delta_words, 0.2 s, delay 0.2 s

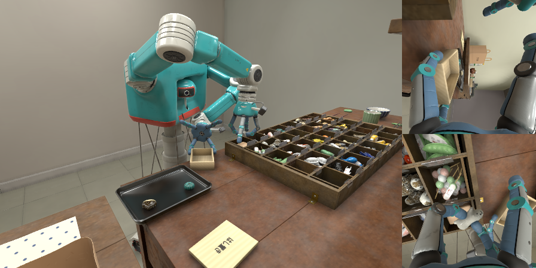R 146 283 720, -7 99 -10, -94 -3 34, 15, tips 0 -14 111, 86 0 116, 0 14 111, -87 0 116. L -5 305 734, 1 4 -100, 71 -71 -2, 126, tips 0 98 105, 66 0 124, 0 -66 124, -102 0 102. Camera 373, -1 35 94, 100 3 0

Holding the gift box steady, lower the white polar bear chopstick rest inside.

R left 37 down 1 near 45 tipaway 4 cw 16 tipleft 1 close 14t500502499i500500500m500497498r498500498 L right 0t500500500i496500501m500504501r500500500
